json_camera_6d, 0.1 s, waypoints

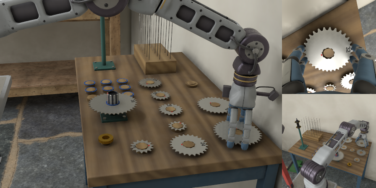R 272 105 968, -2 90 43, -22 41 -89, 124, tips 19 -72 147, 18 67 147, -18 66 148, -18 -70 146. Base. Camera 519, 1 -91 -42
{"arm": {"position": [0.272, 0.105, 0.968], "rotation": [0.976, 0.106, -0.189, -0.217, 0.412, -0.885], "gripper": 0.124, "thumb": [0.019, -0.072, 0.147], "index": [0.018, 0.067, 0.147], "middle": [-0.018, 0.066, 0.148], "ring": [-0.018, -0.070, 0.146]}, "base": [0.000, 0.000, 0.000]}

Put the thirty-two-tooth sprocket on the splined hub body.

{"arm": {"position": [0.252, 0.082, 0.969], "rotation": [0.979, 0.100, -0.177, -0.202, 0.408, -0.890], "gripper": 0.109, "thumb": [0.018, -0.065, 0.149], "index": [0.018, 0.048, 0.151], "middle": [-0.018, 0.048, 0.151], "ring": [-0.018, -0.048, 0.151]}, "base": [0.000, 0.000, 0.000]}
